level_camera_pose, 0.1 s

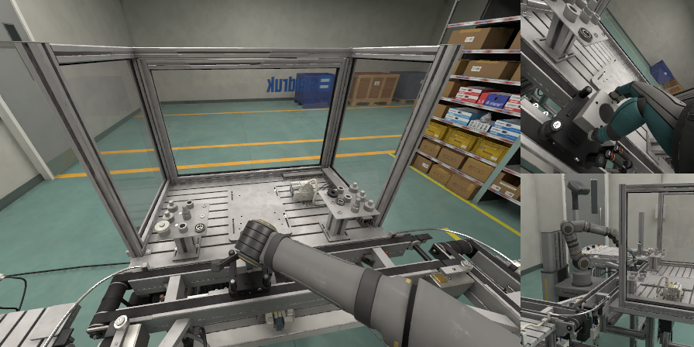R -33 465 329, 0 100 1, -15 -1 99, 58, tips 12 5 105, 17 75 105, 3 76 105. Base. Camera 571, 0 53 85, 100 0 0
R492616332500600501485499599058t500500500i500500500m500500500 B500500500

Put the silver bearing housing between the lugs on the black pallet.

R492621331500600500485500599043t501529496i500481499m500489499
